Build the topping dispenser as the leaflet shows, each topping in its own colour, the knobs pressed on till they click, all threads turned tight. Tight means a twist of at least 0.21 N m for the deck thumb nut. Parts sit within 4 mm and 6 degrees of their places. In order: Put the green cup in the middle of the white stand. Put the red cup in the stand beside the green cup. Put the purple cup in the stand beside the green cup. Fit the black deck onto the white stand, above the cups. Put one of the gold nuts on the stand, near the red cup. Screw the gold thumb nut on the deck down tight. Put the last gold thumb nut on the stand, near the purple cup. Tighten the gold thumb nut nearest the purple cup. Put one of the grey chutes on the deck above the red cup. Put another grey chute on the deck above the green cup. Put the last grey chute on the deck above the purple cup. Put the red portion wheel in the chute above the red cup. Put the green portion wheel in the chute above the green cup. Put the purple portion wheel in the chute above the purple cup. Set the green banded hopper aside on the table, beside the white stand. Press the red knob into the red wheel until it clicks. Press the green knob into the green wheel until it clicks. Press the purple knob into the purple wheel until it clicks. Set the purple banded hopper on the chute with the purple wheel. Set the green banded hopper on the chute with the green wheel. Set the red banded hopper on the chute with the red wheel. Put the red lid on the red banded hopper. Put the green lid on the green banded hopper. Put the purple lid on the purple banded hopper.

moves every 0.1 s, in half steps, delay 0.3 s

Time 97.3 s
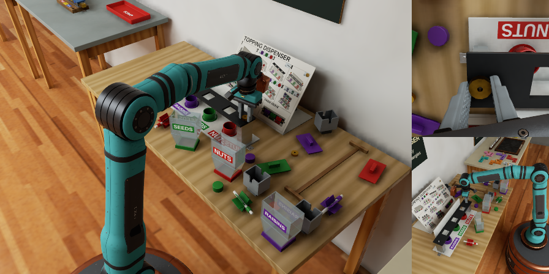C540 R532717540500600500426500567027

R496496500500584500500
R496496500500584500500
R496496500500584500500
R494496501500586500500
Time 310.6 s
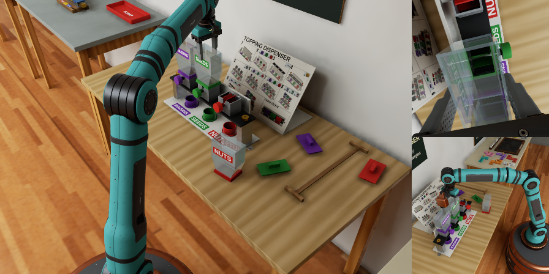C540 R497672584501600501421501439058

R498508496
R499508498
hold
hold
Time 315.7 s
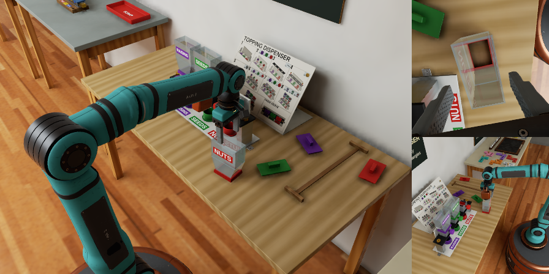C540 R513705499500600500432500427074

R499508498
R499518498
R498536496500498500500
R498550496
R498556496
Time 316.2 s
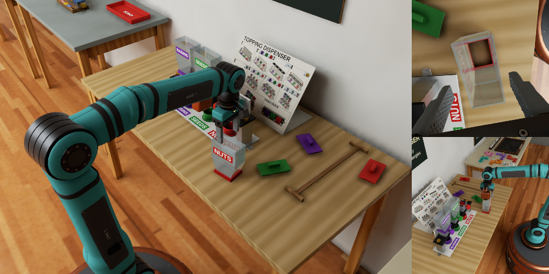C540 R513705500500600500432500427074

R499550498
R499534498
R499520498
R499508498
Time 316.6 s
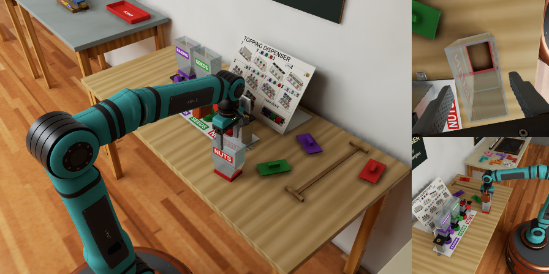C540 R513713499500600500433500426074

hold
hold
R497498499500500500460
R497498499500500500460
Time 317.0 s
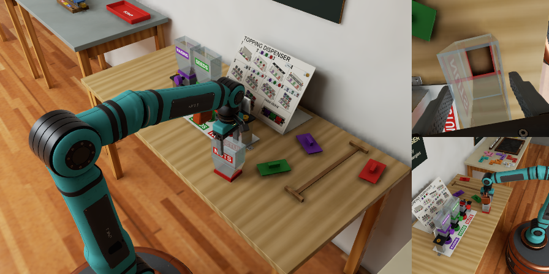C540 R513718499500600500433500426074

R499498498500500500460
R499498498500500500490
R499498498500500500490
R499498498499500498490
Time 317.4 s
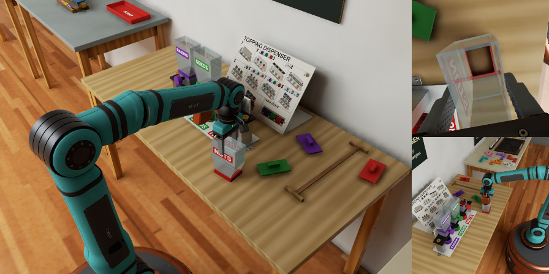C540 R513718499500600500433500426058

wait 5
R499484498500500500500
R498466501
R498438508
R497414520500502500500
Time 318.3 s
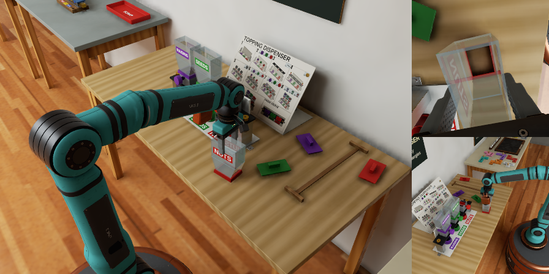C540 R513718499500600500433500426058

R500398541500504500500
R499392560500506500500
R500394575500508500500
R498396583502508499500
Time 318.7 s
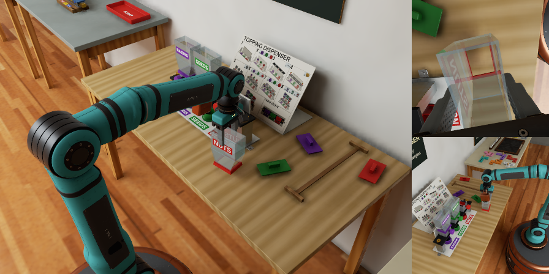C540 R513707501500600500432500426058

R498396583502510499500
R499398585502508499500
R499398585500508500500
R503402589500508500500
